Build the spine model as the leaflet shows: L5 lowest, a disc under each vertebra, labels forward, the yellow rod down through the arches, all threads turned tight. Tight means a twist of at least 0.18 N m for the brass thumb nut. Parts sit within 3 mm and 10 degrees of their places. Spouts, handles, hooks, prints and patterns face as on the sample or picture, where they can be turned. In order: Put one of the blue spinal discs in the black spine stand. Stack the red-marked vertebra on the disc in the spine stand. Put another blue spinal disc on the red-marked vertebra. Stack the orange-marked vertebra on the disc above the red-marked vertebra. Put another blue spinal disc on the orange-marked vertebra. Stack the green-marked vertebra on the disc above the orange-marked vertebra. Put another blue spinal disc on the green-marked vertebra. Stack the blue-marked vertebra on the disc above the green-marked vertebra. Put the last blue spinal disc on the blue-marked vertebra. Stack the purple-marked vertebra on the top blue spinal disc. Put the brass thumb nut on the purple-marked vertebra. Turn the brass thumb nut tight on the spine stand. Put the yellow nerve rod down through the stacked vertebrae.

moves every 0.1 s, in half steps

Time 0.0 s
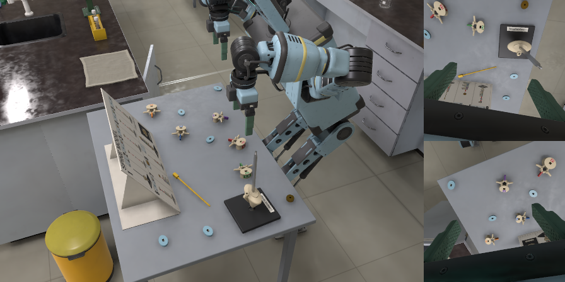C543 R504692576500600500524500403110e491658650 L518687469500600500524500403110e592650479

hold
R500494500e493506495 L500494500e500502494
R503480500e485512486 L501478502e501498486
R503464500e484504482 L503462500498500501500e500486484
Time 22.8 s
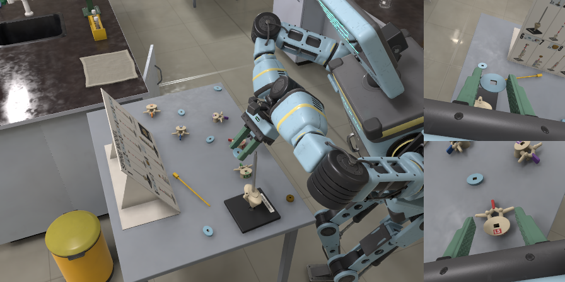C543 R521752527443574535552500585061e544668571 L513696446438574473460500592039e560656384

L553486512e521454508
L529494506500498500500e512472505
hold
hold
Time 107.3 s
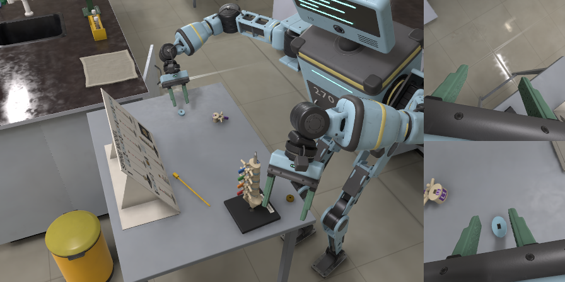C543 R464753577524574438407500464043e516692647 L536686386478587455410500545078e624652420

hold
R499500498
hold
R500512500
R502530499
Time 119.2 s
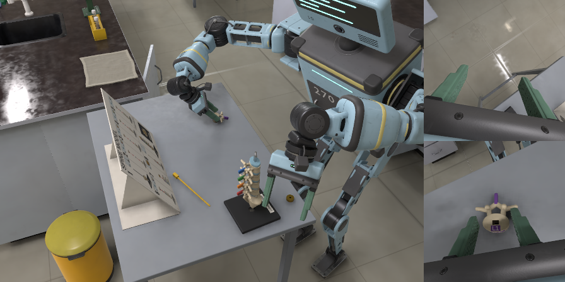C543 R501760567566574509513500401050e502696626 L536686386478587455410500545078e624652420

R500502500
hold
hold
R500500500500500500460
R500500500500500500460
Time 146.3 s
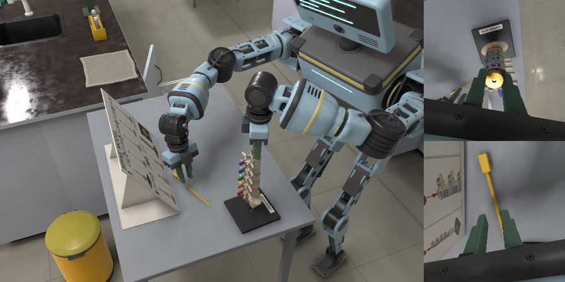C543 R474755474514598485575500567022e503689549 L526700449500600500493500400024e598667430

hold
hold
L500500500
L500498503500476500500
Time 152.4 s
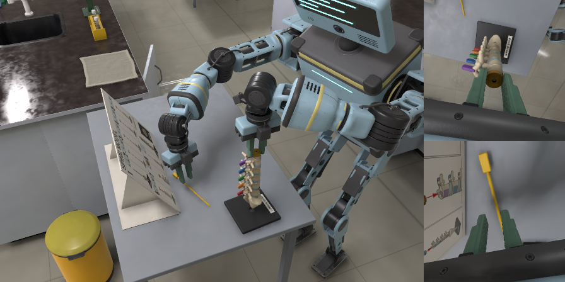C543 R474755474514598485575500567022e503689549 L526700449501600500596499527024e600661431

L502504496500608503500
L500504497500608503500
L500504497500608503500
L500504497500606503500
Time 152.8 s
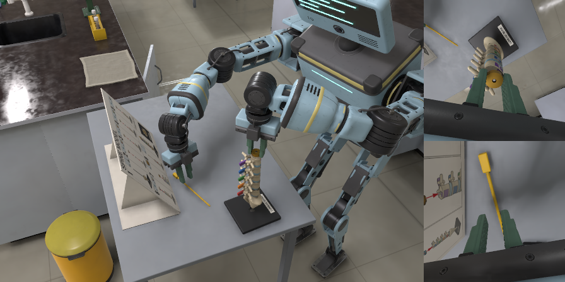C543 R474755474514598485575500567022e503689549 L526700449501600500586499448024e599664431

L500504497500608503500e503506495
L500504497500608503500
L500504497501608504500
L500504497500608503500
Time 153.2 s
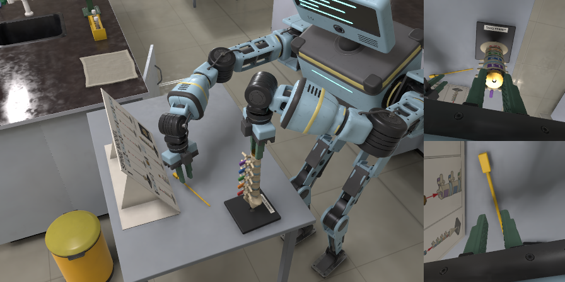C543 R474755474514598485575500567022e504689549 L527700449500600499521499402024e599665430

L500504497501584502500
L500504497501540502500
hold
hold
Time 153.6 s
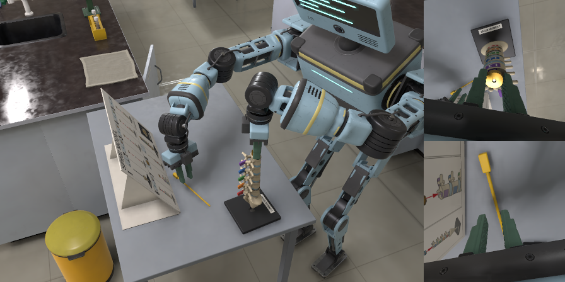C543 R474755474514598485575500567022e504689549 L527700448500600500492500400024e599666430

L499504498501498502515
hold
hold
L500498500500500500500
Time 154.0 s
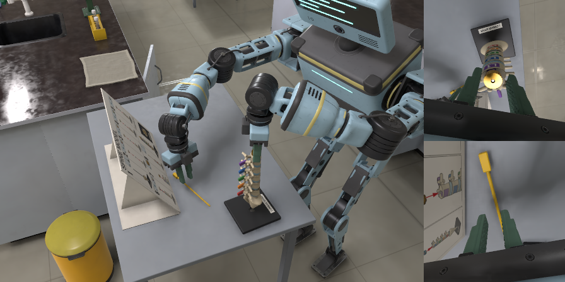C543 R474755474514598485575500567022e504689549 L526701448499600500493500400039e599667429

L501498502500492500500
L501500502500454500500
L500500500502414499500
L500498500502398499500e503488503
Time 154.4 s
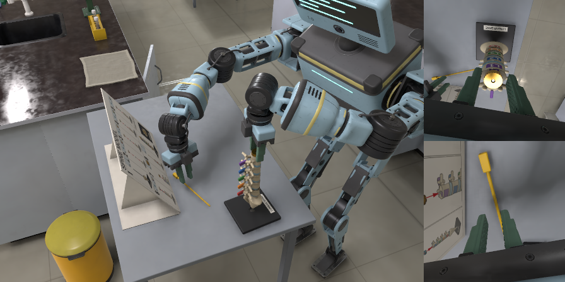C543 R474755474514598485575500567022e503689549 L526700448500600500536500407039e599666429

L500498500500394500500
L500498500500392500500
L498498501500392500500
L500500500502392499500
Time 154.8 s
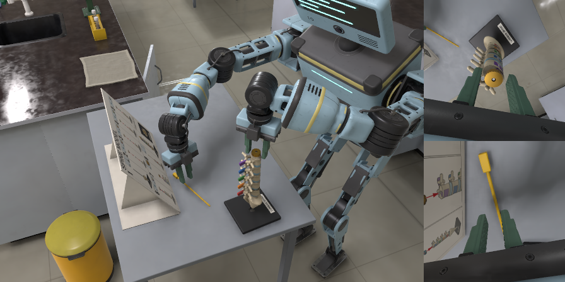C543 R474755474514598485575500567022e503689549 L526700448500600500592500462039e599664430

L500500500503392500500e506488500
L500500500501392502500
L500500500500392500500
L500500500502392499500
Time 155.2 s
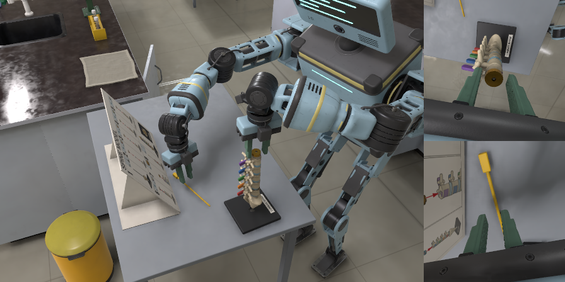C543 R474755474514598485575500567022e504689549 L527700448500600500591500542039e600662430

L497500500502392499500
L499500498500392500500e502482506
L500500500500392500500
L501498502500394500500
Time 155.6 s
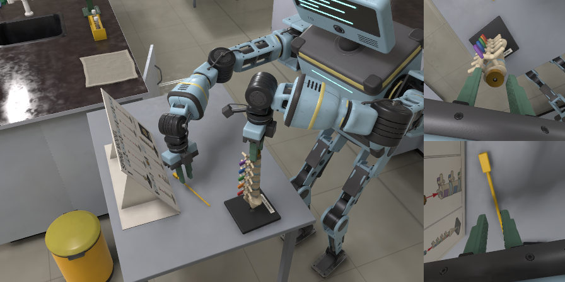C543 R474755474514598485575500567022e504689549 L526700448500600500531500595039e601659431

L500500500500392500500
L499500498502392499500
L500500500502392499500
L500500500500392500500e507480508
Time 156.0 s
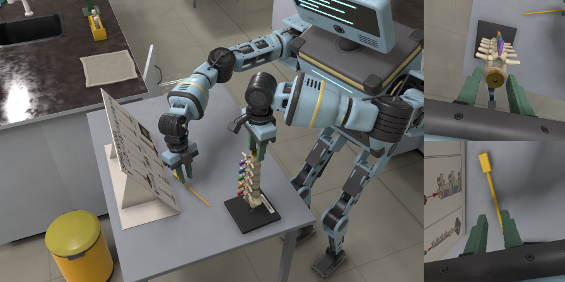C543 R474755474514598485575500567022e503689549 L526700448500600500452500588039e601656432

L501500502500392500500
L500500500500392500500
L500500500500394500500
L500500500502394499500
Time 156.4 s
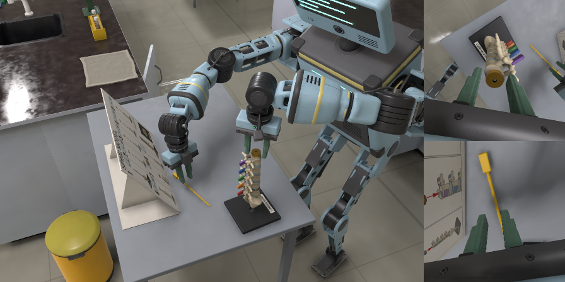C543 R474755474514598485575500567022e503689549 L526700448500600500403500525039e602652434

L500500500502392499500
L500500500500392500500e505478512
L502500499500394500500
L500498500500394500500
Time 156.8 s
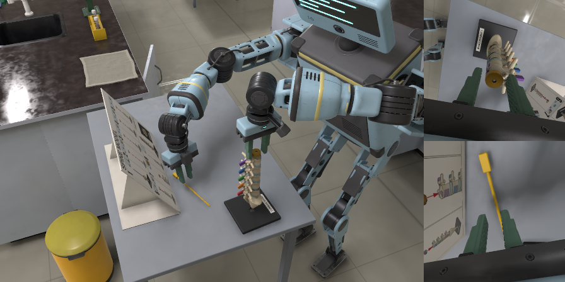C543 R474755474514598485575500567022e503689549 L526700448500600500415500447039e603648436

L500500500502398499500
L500500500502438499500
L500500500500478500500
hold
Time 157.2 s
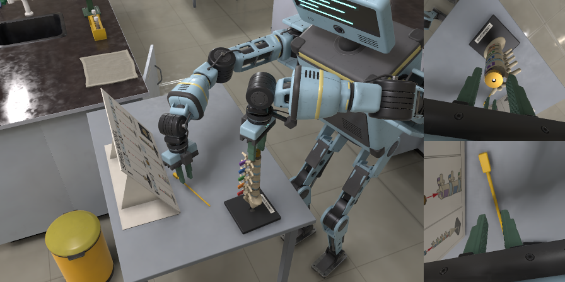C543 R474755474514598485575500567022e503689549 L526700448500600500442500419039e603646438

L500500500500500500462
hold
hold
hold
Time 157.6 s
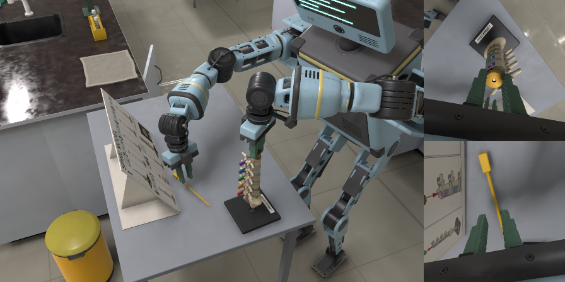C543 R474755474514598485575500567022e503689549 L526700448500600500442500419023e603646438

L500500500500508500500
L500502500500546500500
L500502500498586501500
L500504500498604501500
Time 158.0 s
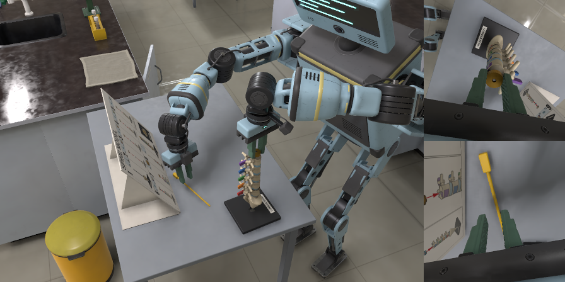C543 R474755474514598485575500567022e503689549 L526700448500600500413500451023e603648436

L500504500498608501500e499514490
L500504500498608501500
L500504500500608503500
L500504500500608503500
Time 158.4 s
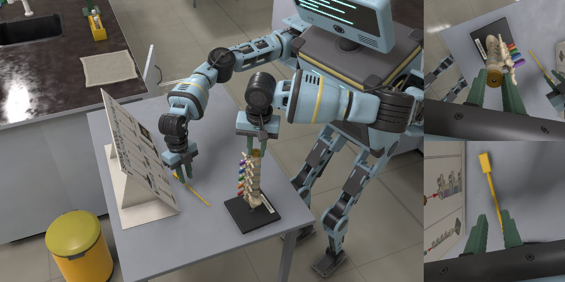C543 R474755474514598485575500567022e503689549 L526700448501600500405500530023e602652434

L500504500500608503500
L500504500500608503500
L500504500500608503500
L502504499500608503500e502512490
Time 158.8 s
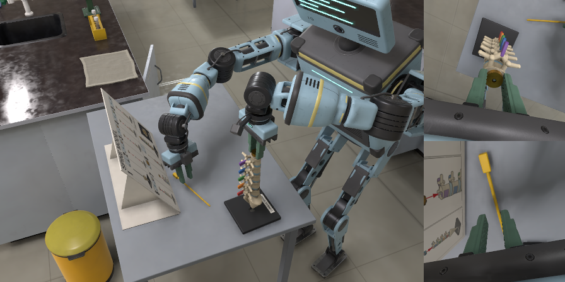C543 R474755474514598485575500567022e503689549 L526700448501600500457501590023e601656433

L502504499500610503500
L502504499500608503500
L502504499501608502500
L502504499501608502500
